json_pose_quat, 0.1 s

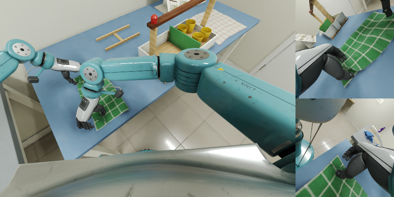R 311 193 29, 1 0 -100, -72 69 0, 50, tips 15 14 124, 21 79 125, 4 79 125. L 522 294 30, 0 1 -100, -36 93 0, 50, tips 15 -14 125, 21 -79 125, 4 -79 125. Base. Camera 144 -5 494, 47 -4 -88, -8 -100 0
{"right": {"position": [0.311, 0.193, 0.029], "rotation": [0.002, -0.393, 0.919, -0.001], "gripper": 0.050, "thumb": [0.015, 0.014, 0.124], "index": [0.021, 0.079, 0.125], "middle": [0.004, 0.079, 0.125]}, "left": {"position": [0.522, 0.294, 0.030], "rotation": [0.002, -0.185, 0.983, 0.003], "gripper": 0.050, "thumb": [0.015, -0.014, 0.125], "index": [0.021, -0.079, 0.125], "middle": [0.004, -0.079, 0.125]}, "base": [0.000, 0.000, 0.000]}

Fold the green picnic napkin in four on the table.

{"right": {"position": [0.306, 0.197, 0.030], "index": [0.021, 0.080, 0.125]}, "left": {"position": [0.521, 0.302, 0.031], "thumb": [0.016, -0.014, 0.125], "middle": [0.004, -0.079, 0.126]}}
